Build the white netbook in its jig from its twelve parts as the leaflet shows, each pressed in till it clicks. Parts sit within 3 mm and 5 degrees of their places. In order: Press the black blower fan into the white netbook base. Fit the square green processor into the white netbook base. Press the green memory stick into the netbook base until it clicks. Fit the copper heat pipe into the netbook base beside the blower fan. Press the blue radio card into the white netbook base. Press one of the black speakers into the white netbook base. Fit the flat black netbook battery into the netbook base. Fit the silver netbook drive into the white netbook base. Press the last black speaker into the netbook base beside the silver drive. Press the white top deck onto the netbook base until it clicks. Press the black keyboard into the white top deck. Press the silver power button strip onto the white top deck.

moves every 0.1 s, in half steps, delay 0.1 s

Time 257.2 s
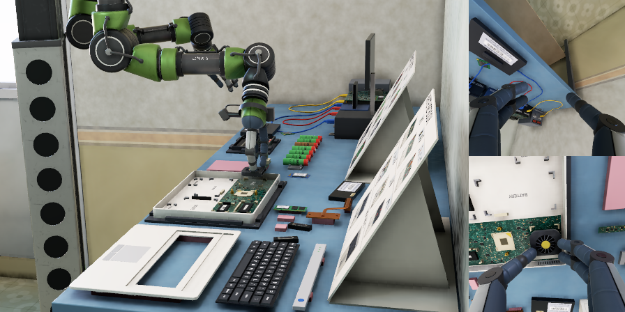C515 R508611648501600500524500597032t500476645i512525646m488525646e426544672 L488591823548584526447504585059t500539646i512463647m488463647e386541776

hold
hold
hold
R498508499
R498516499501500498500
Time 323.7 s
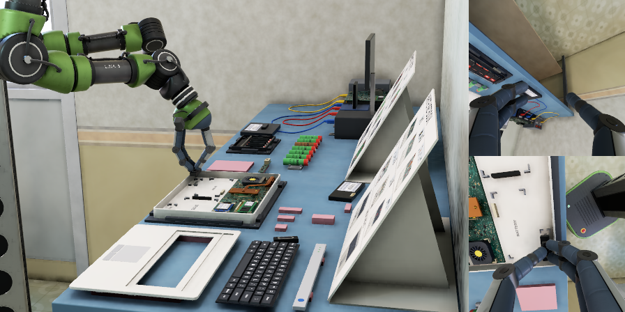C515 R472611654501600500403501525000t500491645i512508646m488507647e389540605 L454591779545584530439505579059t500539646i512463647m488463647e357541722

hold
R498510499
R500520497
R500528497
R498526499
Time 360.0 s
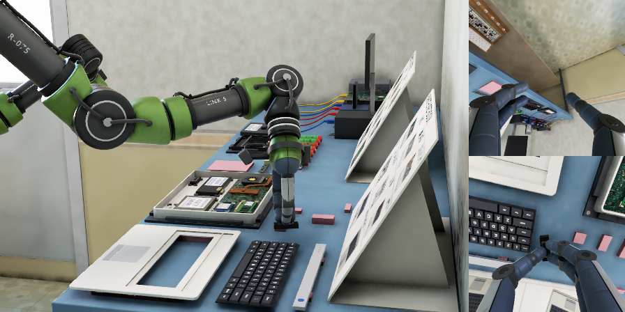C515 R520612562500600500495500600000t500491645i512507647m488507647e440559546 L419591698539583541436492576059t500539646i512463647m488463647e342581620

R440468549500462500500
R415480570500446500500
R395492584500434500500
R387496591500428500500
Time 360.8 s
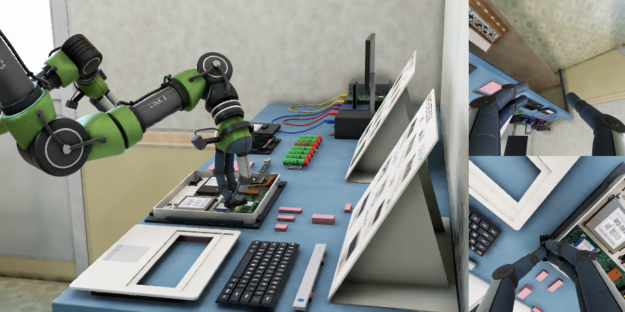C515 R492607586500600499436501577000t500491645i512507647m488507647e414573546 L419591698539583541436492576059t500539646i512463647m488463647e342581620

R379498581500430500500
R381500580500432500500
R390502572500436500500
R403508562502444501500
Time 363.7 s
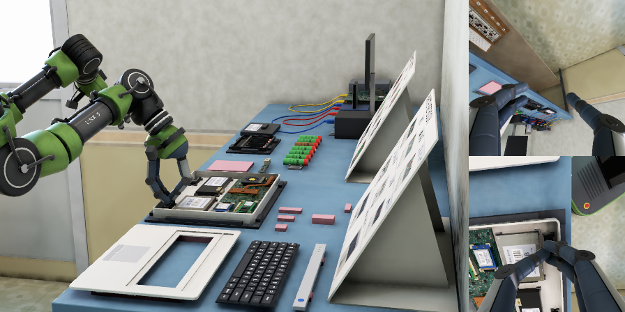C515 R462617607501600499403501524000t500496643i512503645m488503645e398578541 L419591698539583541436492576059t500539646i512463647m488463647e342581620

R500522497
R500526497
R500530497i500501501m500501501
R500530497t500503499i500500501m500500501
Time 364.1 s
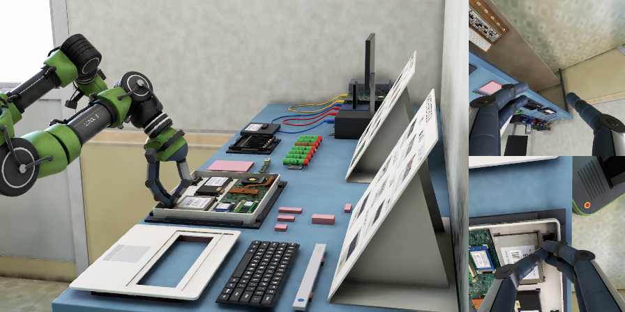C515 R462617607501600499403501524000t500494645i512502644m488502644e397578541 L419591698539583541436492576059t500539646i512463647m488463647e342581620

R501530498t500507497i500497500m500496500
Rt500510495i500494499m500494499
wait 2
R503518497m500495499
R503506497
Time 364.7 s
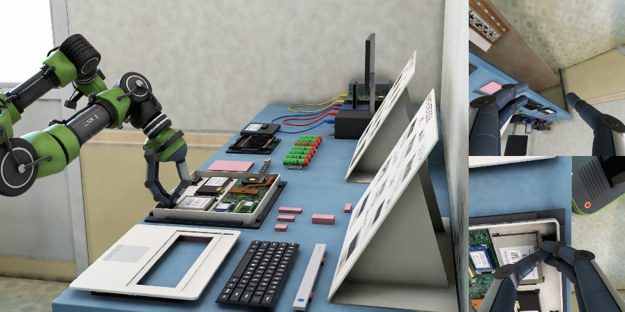C515 R461618607501600499403502524000t500495644i512501644m488501644e397578541 L418591698539583541436492576059t500539646i512463647m488463647e342581620

R503496497
R503484497 L503500500
R501462493
R497442485504500495500t500508496i500495498m500495498
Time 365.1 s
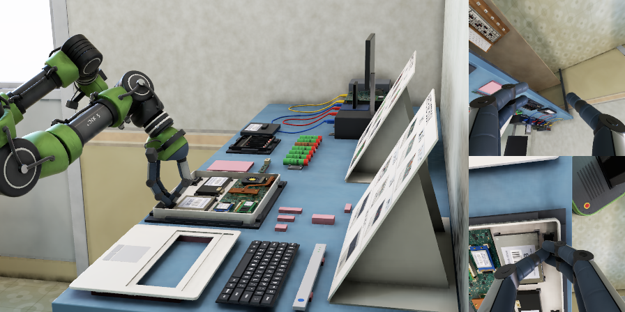C515 R462616607500600499403501524000t500495644i512501645m488502645e398578542 L420591698538583541436492576059t500539646i512463647m488463647e342581620

R489434451515500482500t500496500i500507501m500507501
R481442414526500467500t500473503i500529503m500529503
R475456377535500456500t500458502i500544502m500544502
R472468359536500452500t500461501
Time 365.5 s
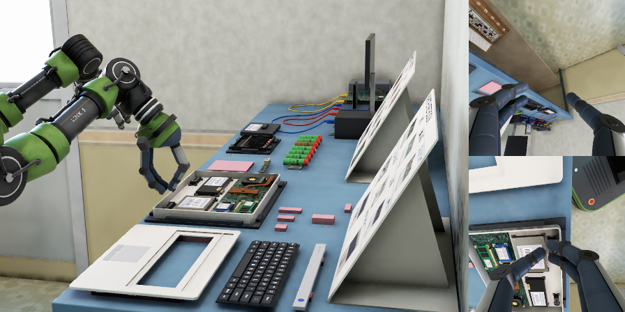C515 R460606596515598510404512525032t500474646i512523648m488523648e389581528 L419591698539583541436492576059t500539646i512463647m488463647e342581620

R472478353531500460500i500525499m500525499
R472486353520500473500
R472494356505500494500i500505499
R472504359490500512500t500499500
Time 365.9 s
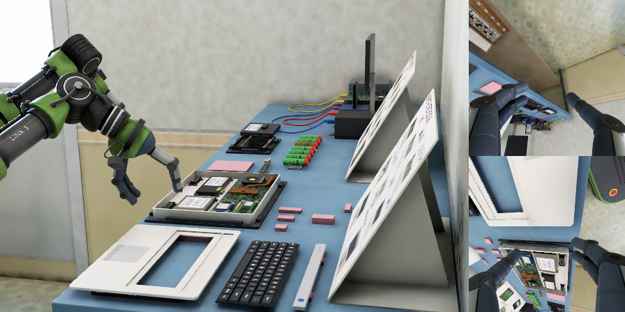C515 R456603572532592524407525527079t500451645i512547647m488547647e367578502 L419591698539583541436492576059t500539646i512463647m488463647e342581620

R473512362476500532500
R476518367467500543500
R479524383467500545500
R482528404472500539500
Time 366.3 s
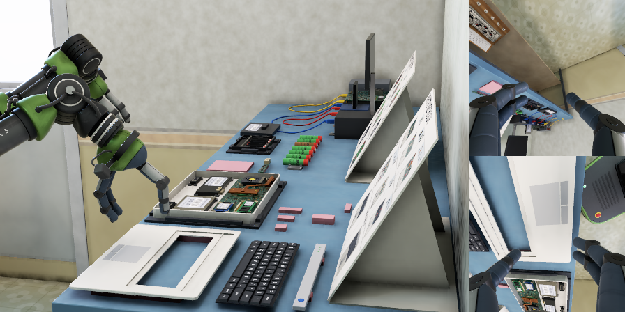C515 R452606550512599509404510525080t500451645i512548647m488548647e359577505 L419591698539583541436492576059t500539646i512463647m488463647e342581620

R486532436480500527500
R491530464487500515500
R494524485
R497516495
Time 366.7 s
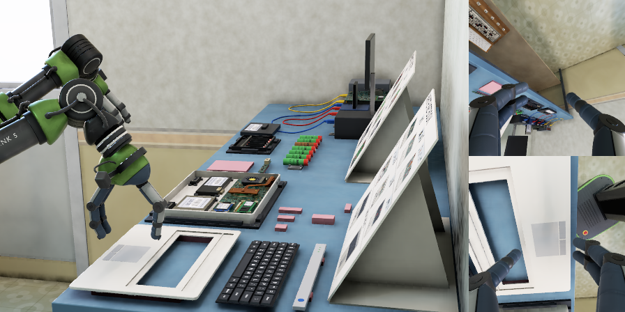C515 R450611541500600500403500524080t500451645i512548647m488548647e359577508 L419591698539583541436492576059t500539646i512463647m488463647e342581620

hold
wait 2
R500500500
hold
hold
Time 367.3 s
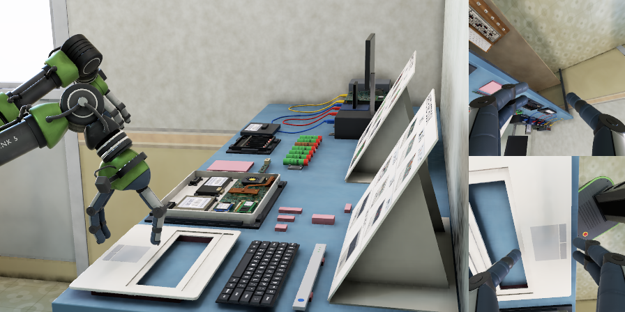C515 R450612541500600500403500524080t500451645i512548647m488548647e359577508 L419591698539583541436492576059t500539646i512463647m488463647e342581620

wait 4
R497512500
R497522500
R496530502
R497526500t500504500i500496500m500496500
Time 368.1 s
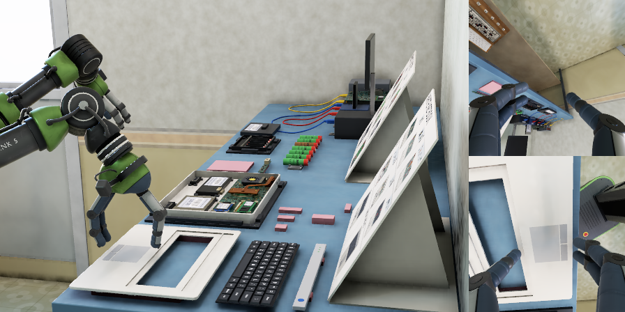C515 R450615541500600500403500524080t500451645i512548647m488548647e358577508 L419591698539583541436492576059t500539646i512463647m488463647e342581620

R497520500t500505500i500495500
Rt500505500i500495500m500495500
Rt500505500i500495500m500495500
R500502500t500501500i500499500m500499500
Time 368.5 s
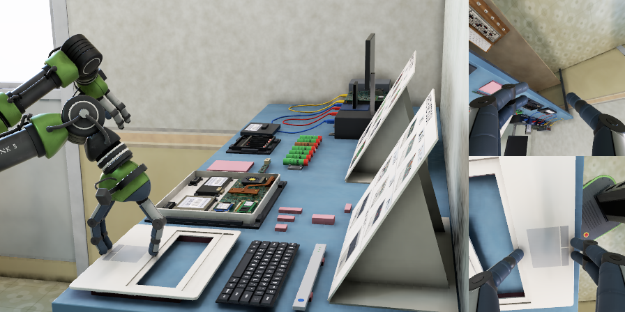C515 R450617542500600500403500524071t500456645i512543646m488544647e357577507 L419591698539583541436492576059t500539646i512463647m488463647e342581620

Rt500507500i500494500m500494500
Rt500513498i500490499m500490499
Rt500517498i500487499m500486499
R498500499
R498488499
R498474499
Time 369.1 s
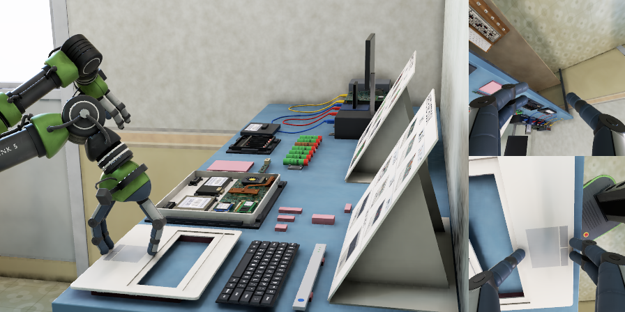C515 R450617542500600500403500524068t500457645i512543647m488543647e358577507 L419591698539583541436492576059t500539646i512463647m488463647e342581620

R500468500
R500470500
R498478499
R498484499
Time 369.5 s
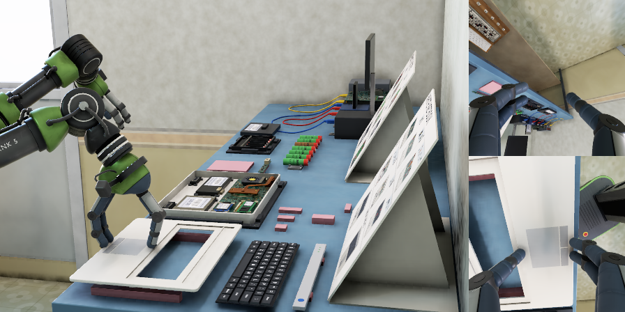C515 R450613542500600500403500524068t500457645i512543647m488543647e358577508 L419591698539583541436492576059t500539646i512463647m488463647e342581620

hold
hold
hold
R503480515
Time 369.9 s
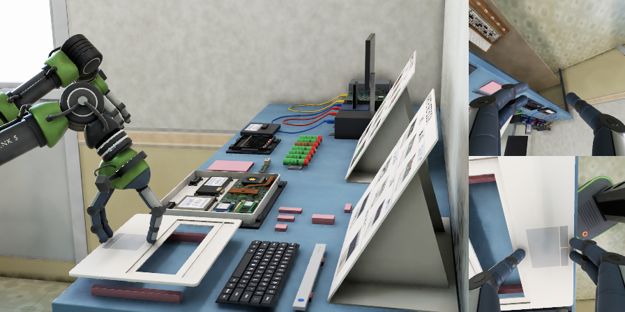C515 R450611541500600500403500524068t500457645i512543647m488543647e359577508 L419591698539583541436492576059t500539646i512463647m488463647e342581620

R509466536
R522466576
R532478608
R540490633
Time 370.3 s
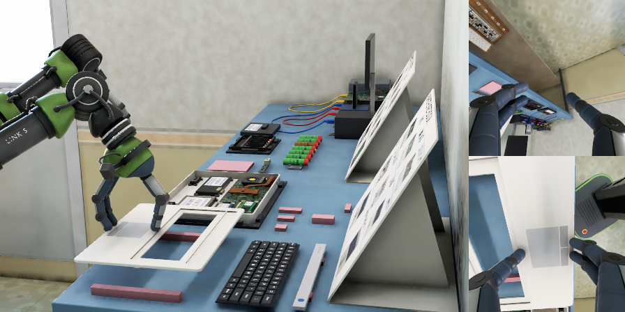C515 R453607551500600500403500524068t500457645i512543647m488543647e368580510 L419591698539583541436492576059t500539646i512463647m488463647e342581620

R541496641
R541498644
R538498644
R537496646501498498500
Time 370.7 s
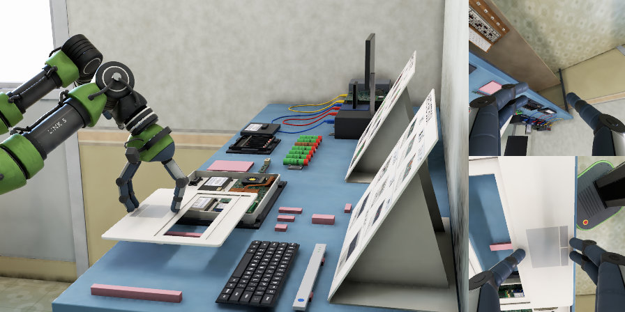C515 R460607575500600499403500524068t500457645i512543647m488543647e386582523 L419591698538583541436492576059t500539646i512463647m488463647e342581620

R535496645
R535496645
R534496643
R532496645
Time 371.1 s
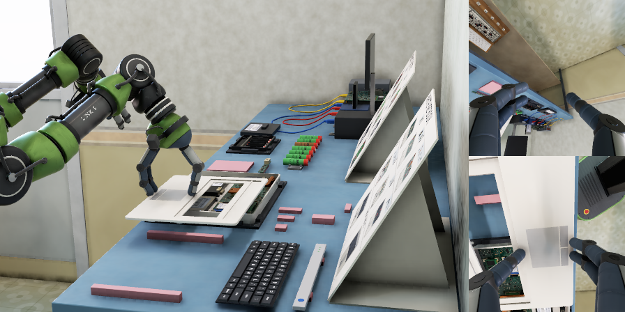C515 R466607599500600499403500524068t500457645i512543647m488543647e398579539 L419591698538583541436492576059t500539646i512463647m488463647e342581620

R532498642
R531500634
R527502617
R519508586
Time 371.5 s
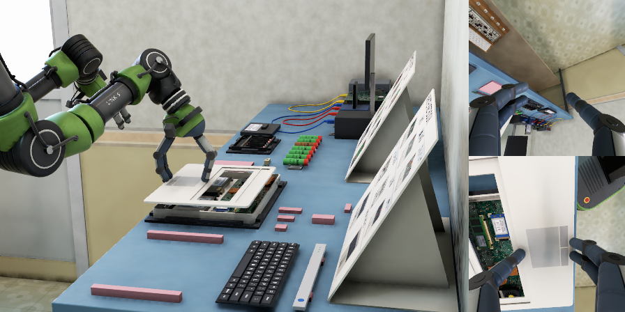C515 R471607622500600499403500524068t500457645i512543647m488543647e408571557 L419591698538583541436492576059t500539646i512463647m488463647e342581620

R512514554
R505514525
R502510510
R500506500502500501500
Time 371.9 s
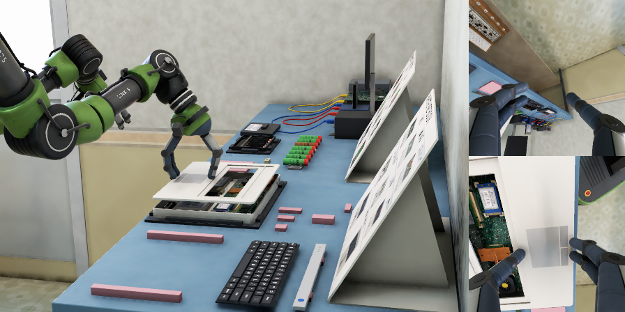C515 R473610630500600500403500524068t500457645i512543647m488543647e410568562 L419591698539583541436492576059t500539646i512463647m488463647e342581620

hold
hold
hold
hold
hold
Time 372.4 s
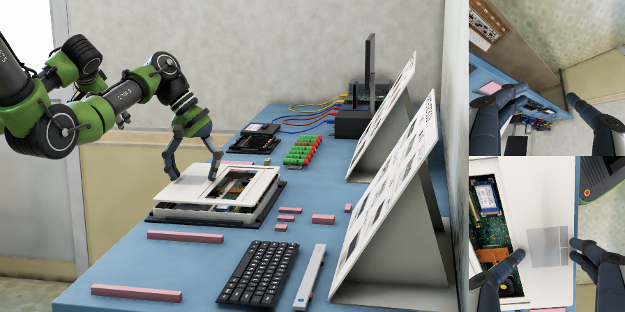C515 R473610629499600500403499524068t500457645i512543647m488543647e410568562 L419591698539583541436492576059t500539646i512463647m488463647e342581620

hold
R498496496
hold
hold
R498498496
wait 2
R498506496500500497500
R498512496
R498518496
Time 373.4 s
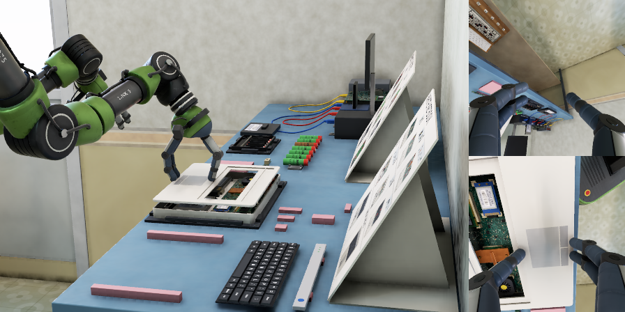C515 R473611629500600500403500524068t500457645i512543647m488543647e410568561 L419591698539583541436492576059t500539646i512463647m488463647e342581620

R500516497m500487499
Rt500511499i500490499m500491499
Rt500502500i500498500m500498500
R498490499t500496500i500503500m500503500
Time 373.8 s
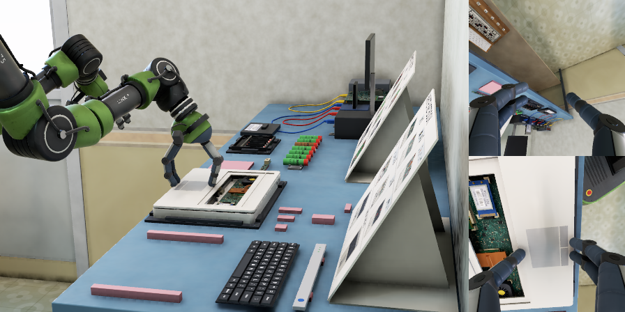C515 R473613629500600500403500524068t500457645i512543647m488543647e410569561 L419591698539583541436492576059t500539646i512463647m488463647e342581620

R503482497t500495500m500504500
R525482492t500494500i500505500m500505500
R551488483i500503500m500503500
R580496476m500501500
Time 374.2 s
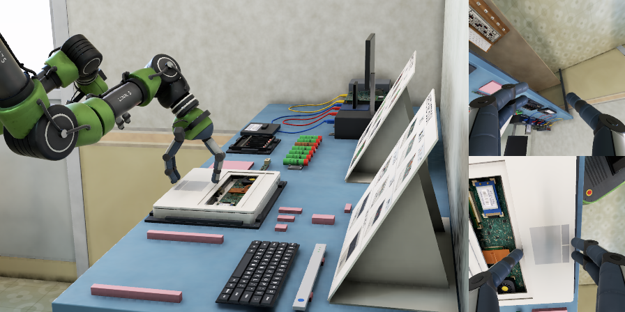C515 R476611628500600500403500524078t500452645i512547647m488547647e411568562 L419591698539583541436492576059t500539646i512463647m488463647e342581620

R594498472
R593498474
R577500476
R550504484
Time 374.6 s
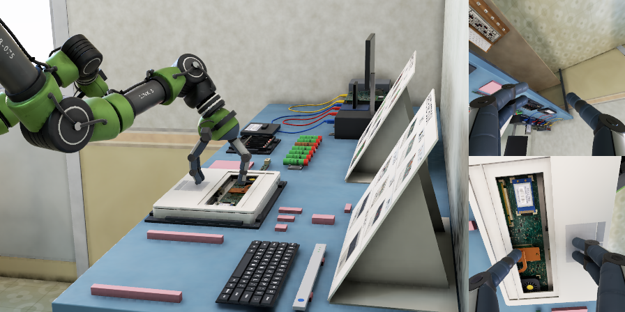C515 R492611624500600500403500524078t500452645i512547647m488547647e419564563 L419591698539583541436492576059t500539646i512463647m488463647e342581620

R523512491
R507518495
R500520497
R500520497
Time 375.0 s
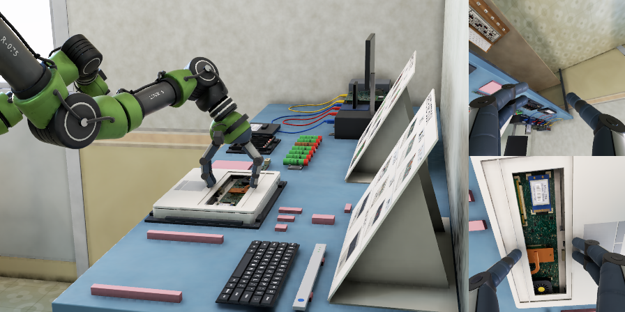C515 R495613623500600500403500524079t500452645i512547646m488547646e421563563 L419591698539583541436492576059t500539646i512463647m488463647e342581620

R497526497
R497532497
R497538497i500499501
hold
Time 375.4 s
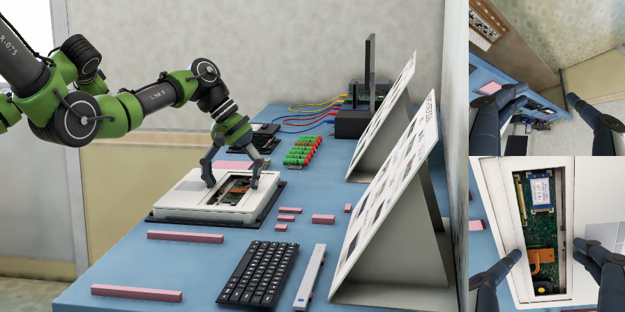C515 R495614623498600501403498523080t500452645i512548645m488548646e422563563 L419591698539583541436492576059t500539646i512463647m488463647e342581620

Rm500498501
Rt500501500i500497502
Rm500497502
hold
Ri500496502
R494526498m500496502
R494512498t500500501i500496503
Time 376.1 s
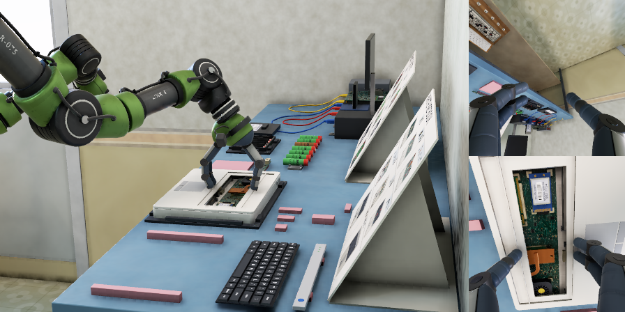C515 R495614623497600501403497523079t500452645i512548646m488548646e422562563 L419591698539583541436492576059t500539646i512463647m488463647e342581620

R494500498i500496503m500496502
R497490497i500496502
R498476490501502490500m500497501
R500456479504502485500t500504500i500497500m500497500
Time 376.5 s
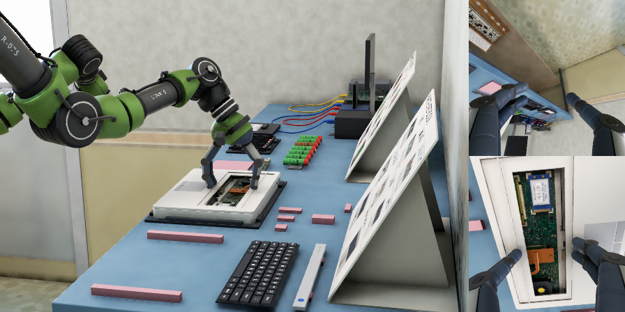C515 R495613623499600500403499524076t500452646i512545648m488545648e421563563 L419592698538583541436492576059t500539646i512463647m488463647e342581620

R504446449516500472500t500511499i500494499m500494499
R514452409527500452500t500517498i500490498m500490498
R519466372536500439500t500498500i500501499m500502499
R523474352538502433500
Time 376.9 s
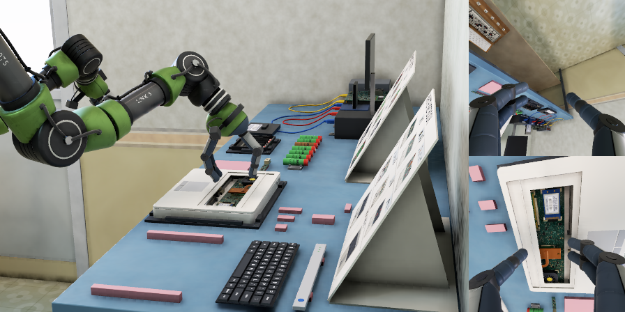C515 R498605612521597512405517525057t500464645i512538647m488538646e411573549 L419591698539583541436492576059t500539646i512463647m488463647e342581620

R522476346533500436500
R522482346525502445500
R521486348512502458500i500502500
R521492348500504472500
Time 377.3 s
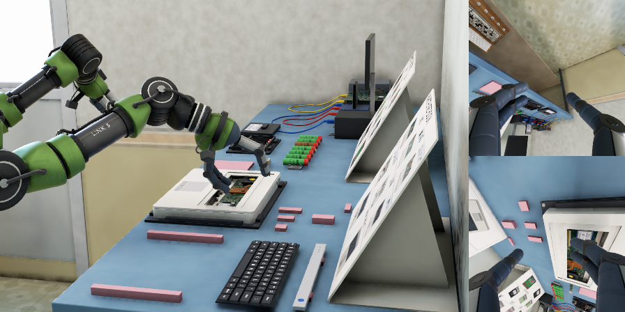C515 R502602587550583527414542530073t500454646i512544647m488545647e392581527 L419591698539583541436492576059t500539646i512463647m488463647e342581620

R520498349490504487500
R518502348483504501500
R517508350480504517500
R514510350477504533500
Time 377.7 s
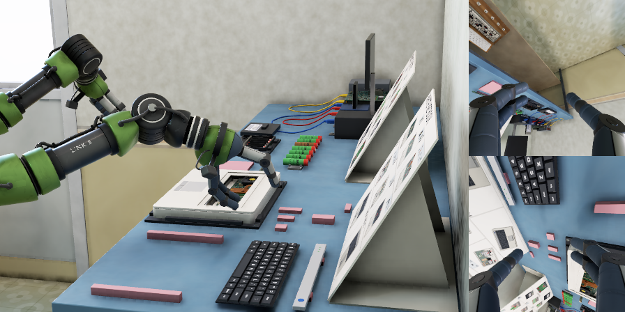C515 R506602562552583520416546529074t500454646i512545647m488545647e385582521 L419591698539583541436492576059t500539646i512463647m488463647e342581620

R513516351477502549500
R512520353477500562500
R509526362477500567500
R507530377478500563500
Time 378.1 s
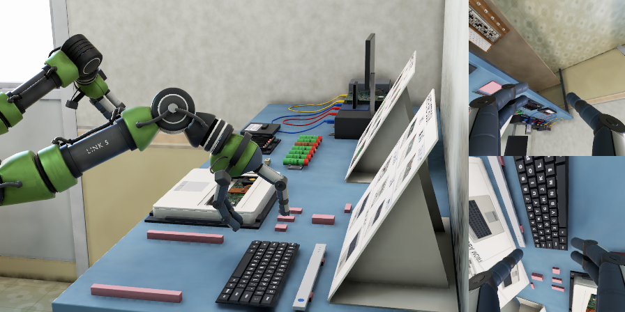C515 R508606538524597508406522525074t500454646i512545647m488545647e396581523 L419591698539583541436492576059t500539646i512463647m488463647e342581620

R503532406482500550500
R499532439489500532500
R497526469493500518500
R498520487
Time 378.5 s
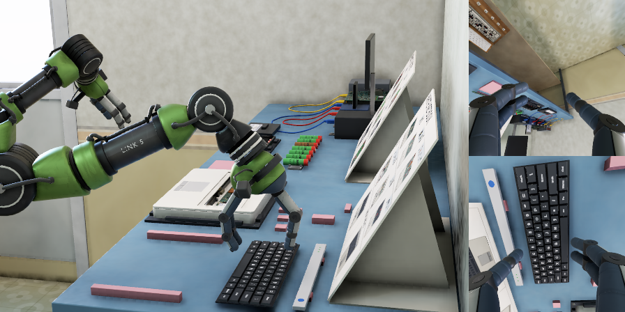C515 R508611525501600501403501524074t500454646i512545647m488545647e407579523 L419591698539583541436492576059t500539646i512463647m488463647e342581620

R498512496
hold
hold
hold
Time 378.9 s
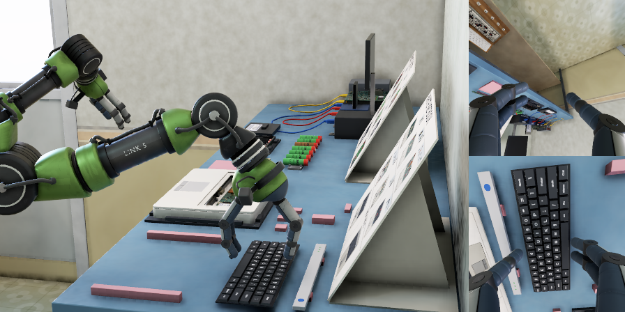C515 R508613524500600500403500524074t500454646i512545647m488545647e407579523 L419591698539583541436492576059t500539646i512463647m488463647e342581620

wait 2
R499498502
hold
R497498503
R499498502
hold
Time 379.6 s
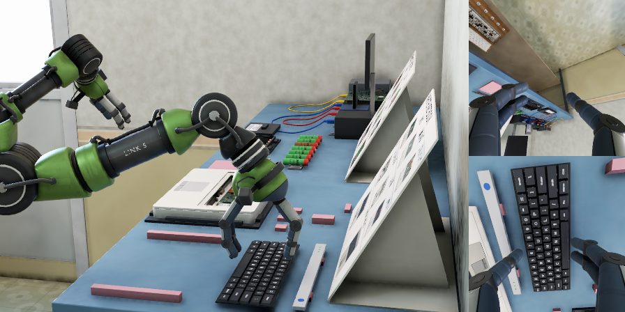C515 R508613525500600500403500524074t500454646i512545647m488545647e407579523 L419591698539583541436492576059t500539646i512463647m488463647e342581620

hold
R497510500
R497522500
R497530500
R497528500t500503500i500496500m500496500
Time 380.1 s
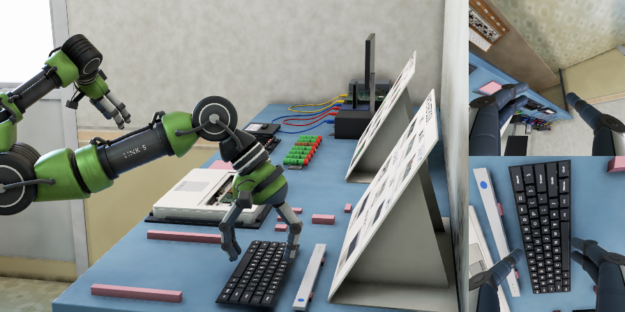C515 R508616525500600500403500524074t500454646i512545647m488545647e406579523 L419591698539583541436492576059t500539646i512463647m488463647e342581620

R497520500t500504500i500495500m500495500
Rm500495500
Rt500504500i500495500m500495500
Rt500504500i500495500m500496500
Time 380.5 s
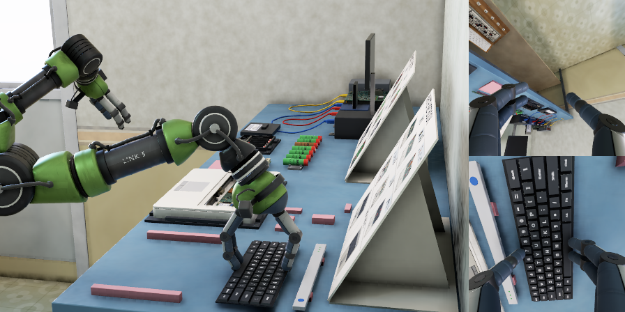C515 R507618525500600500403500524066t500458646i512541647m488540647e406579523 L419591698539583541436492576059t500539646i512463647m488463647e342581620

Rt500505500
R500502500t500506499i500496500m500495500
Rt500512498i500491499m500491499
R498498499t500517497i500488498m500487498
R497488500
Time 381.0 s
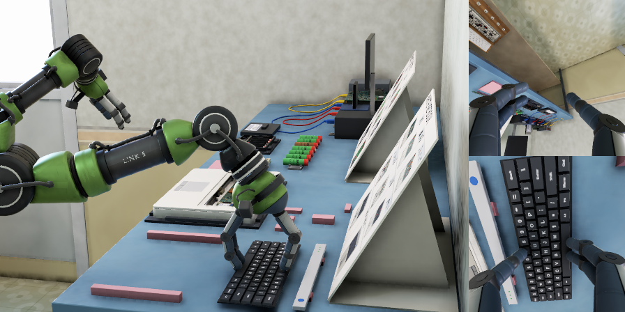C515 R507618525500600500403500524061t500460646i512538647m488538647e406579523 L419591698539583541436492576059t500539646i512463647m488463647e342581620

R497474500
R497468500
R498468499
R498476499
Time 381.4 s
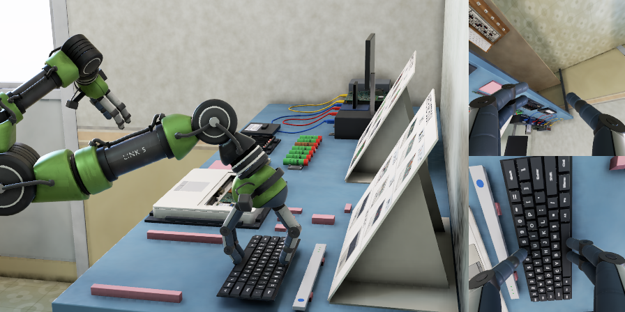C515 R507614525500600500403500524061t500460646i512538647m488538647e406579523 L419591698539583541436492576059t500539646i512463647m488463647e342581620

R500484500
hold
hold
hold
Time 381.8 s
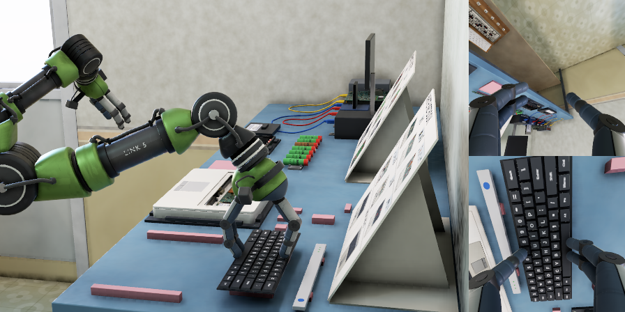C515 R508613525500600500403500524061t500460646i512538647m488538647e407579523 L419591698539583541436492576059t500539646i512463647m488463647e342581620

R497478513
R497460531
R496460570
R498474605
R496488632
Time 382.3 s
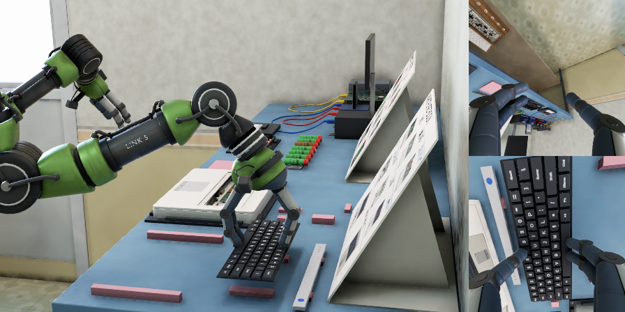C515 R507608531500600500403500524061t500460646i512538647m488538647e409578525 L419591698539583541436492576059t500539646i512463647m488463647e342581620

R495494642
R493496645
R488498644503500500500
R485498645
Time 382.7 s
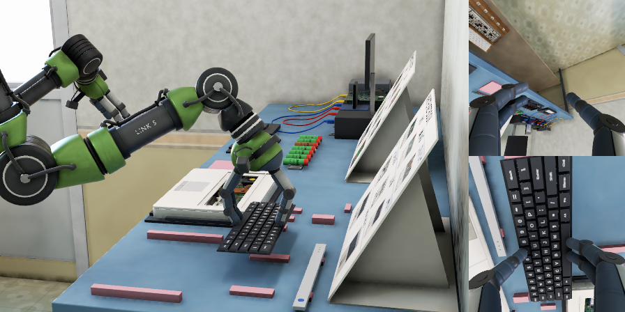C515 R507607555500600499403500524061t500460646i512538647m488538647e412577532 L419591698538583541436492576059t500539646i512463647m488463647e342581620

R483498645
R480498645
R477496645
R473498644
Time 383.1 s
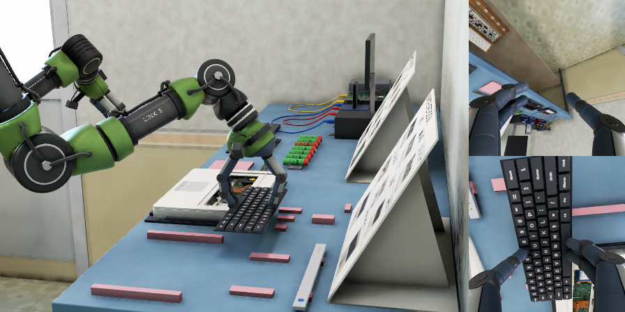C515 R504607579500600500403500524061t500460646i512538647m488538647e416574541 L419591698538583541436492576059t500539646i512463647m488463647e342581620

R471496643500502500500
R470496642
R467496639
R468498628
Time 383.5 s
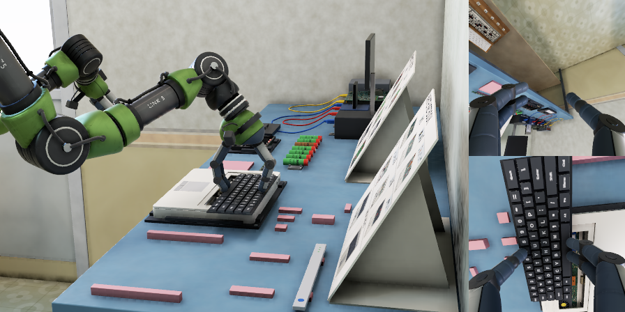C515 R500607603500600500403500525061t500460646i512538647m488538647e419569553 L419591698538583541436492576059t500539646i512463647m488463647e342581620

R471500612
R479504581
R486506554
R492508528
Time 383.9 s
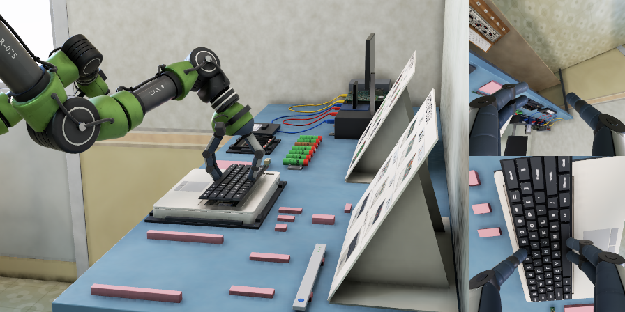C515 R495608621500600500403500525061t500460646i512538647m488538647e421564562 L419591698539583541436492576059t500539646i512463647m488463647e342581620

R495506512
R496506502
hold
hold
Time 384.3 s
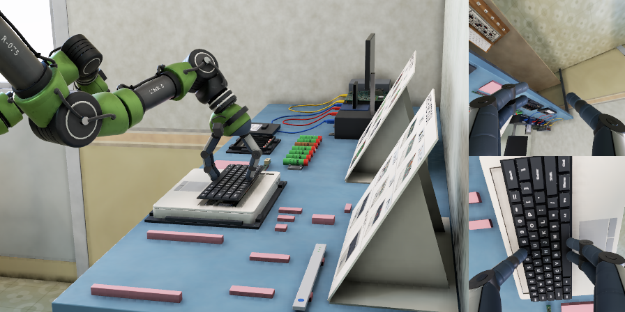C515 R495609624500600500403500525061t500460646i512538647m488538647e421563563 L419591698539583541436492576059t500539646i512463647m488463647e342581620

R500498497
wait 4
R498498496
hold
hold
